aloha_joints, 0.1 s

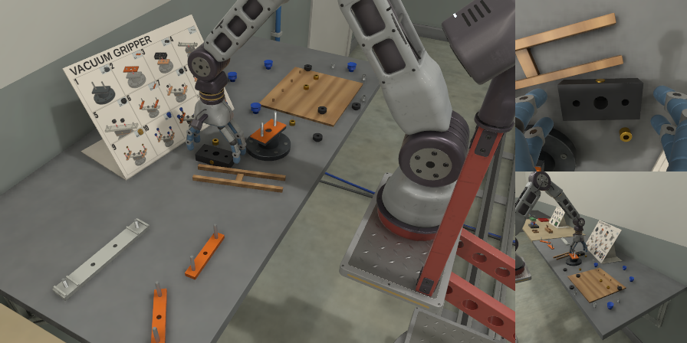R joints -4 29 111 0 40 0, 805 40 38, 0 0 -100, 100 8 0, 117, tips 18 -67 147, 18 66 147, -18 67 147, -18 -66 147. Torso joints 379. Base. Camera 270 809 750, 36 -67 -65, -88 -47 0
[-0.078, 0.505, 1.934, -0.004, 0.704, 0.002, 0.93, 0.018, -0.067, 0.147, 0.018, 0.066, 0.147, -0.018, 0.067, 0.147, -0.018, -0.066, 0.147, 0.379, 0.000, 0.000, 0.000]

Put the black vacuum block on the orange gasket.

[-0.080, 0.526, 1.943, -0.004, 0.672, 0.004, 0.87, 0.018, -0.064, 0.147, 0.018, 0.061, 0.147, -0.018, 0.063, 0.147, -0.018, -0.062, 0.147, 0.379, 0.000, 0.000, 0.000]
